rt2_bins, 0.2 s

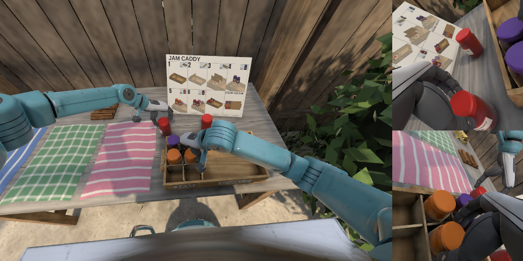R 394 -5 898, 0 0 -100, 72 70 0, 60, tips 15 9 124, 21 84 126, 4 84 125. L 574 111 892, 0 0 -100, -49 87 0, 43, tips 15 -16 124, 21 -74 125, 4 -75 126. Base. Camera 128 -6 1396, 60 -5 -80, -8 -100 0

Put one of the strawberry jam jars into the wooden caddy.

0 129 128 140 128 128 128 96 128 128 128 128 128 128 128 128 128 128 128 128 128 128 128 181 128 128 128 128 128 128 128 128 128 128 128 128
